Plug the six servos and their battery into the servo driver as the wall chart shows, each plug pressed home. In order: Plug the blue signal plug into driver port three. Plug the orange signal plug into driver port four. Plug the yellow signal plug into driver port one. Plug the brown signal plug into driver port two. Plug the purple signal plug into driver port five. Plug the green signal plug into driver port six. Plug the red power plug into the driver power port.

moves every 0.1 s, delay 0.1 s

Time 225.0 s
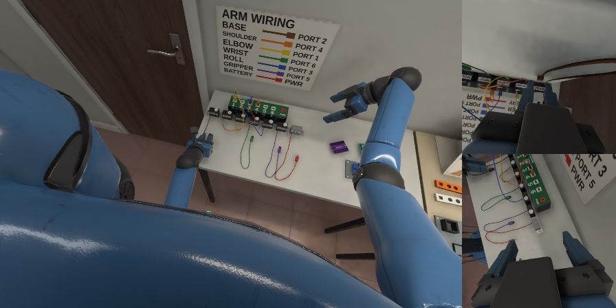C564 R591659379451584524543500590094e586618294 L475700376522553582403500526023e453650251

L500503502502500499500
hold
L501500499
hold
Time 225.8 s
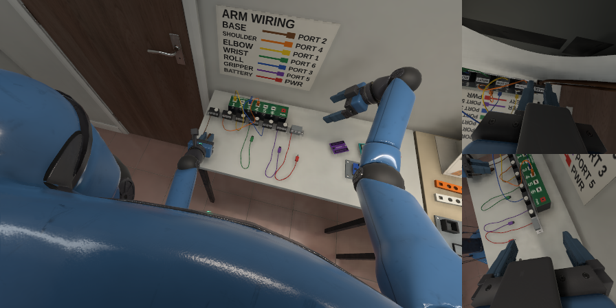C564 R591659379451584524543500590094e586618294 L475702378523550584403500526020e453650252

L499499499
hold
hold
hold
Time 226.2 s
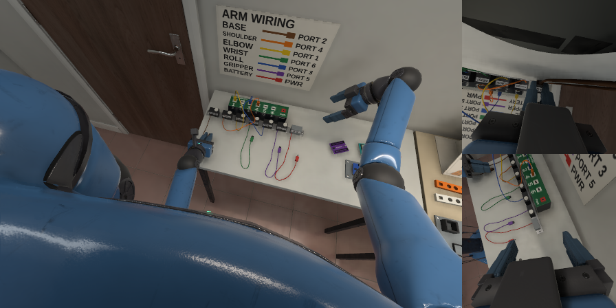C564 R591659379451584524543500590094e586618294 L475701378523550584403500526012e453650252

L501495500500502503500
L501489500501505508500
L503478499502512520500
L508468499503520533500
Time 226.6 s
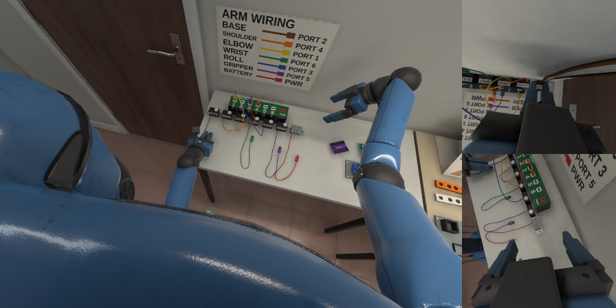C564 R591659379451584524543500590094e586618294 L476694377522554582410478539012e453650251

L518462503503527540500
L528462509502530543500
L539467519502532543500
L547473529502534541500
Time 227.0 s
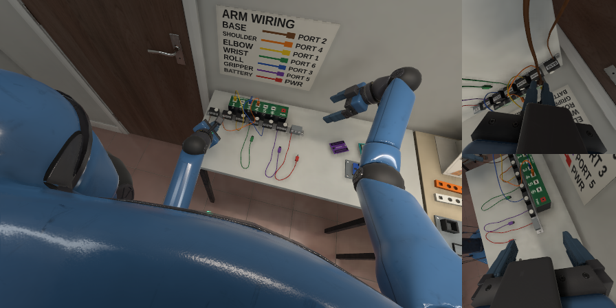C563 R591658379451584524543500590094e586618294 L490679384520564574467433567012e452652262

L548484536502536540500
L545494539502537540500
L536498541501538539500
L526499541501539537500
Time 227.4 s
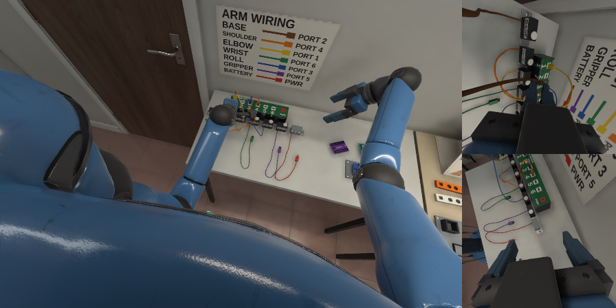C564 R591659379451584524544500590094e585618294 L508676401517574565548437560012e463651289

L517500537501541535500
L510502530500542534500
L505507518500543533500
L502511508500543531500
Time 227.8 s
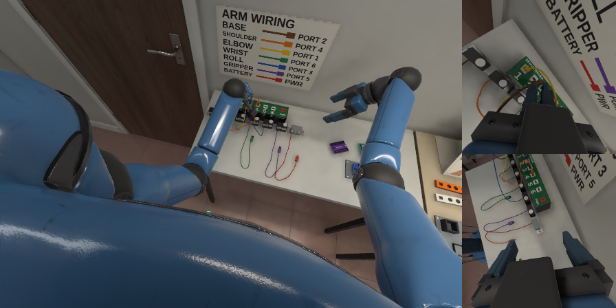C564 R591659379451584524544500590094e585618294 L512678412515582555594471518012e471644307

L500513503499537526500
L500512500499529519500
L500508499500517511500
L499504500
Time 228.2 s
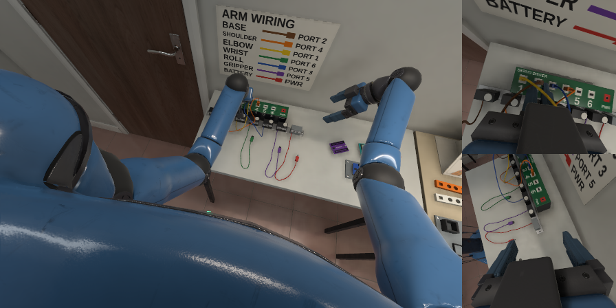C564 R591659379451584524543500590094e585618294 L512683413513587548597500475012e473642312

hold
L500500499500500500500
hold
L500500500
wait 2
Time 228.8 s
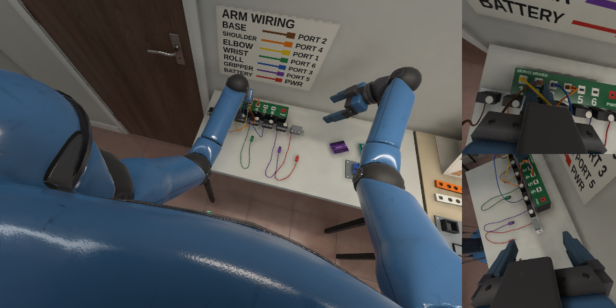C564 R591659379451584524543500590094e585618294 L512684413512587548597500475012e473642312

L500501500
L499503500
L499505500
L500505500
L500505500
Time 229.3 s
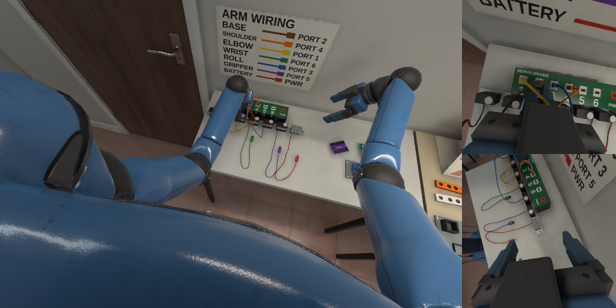C564 R591659379451584524543500590094e585618294 L512686413512587548597500475012e473642312

L500506500
L500507500
L500508500
L500510500
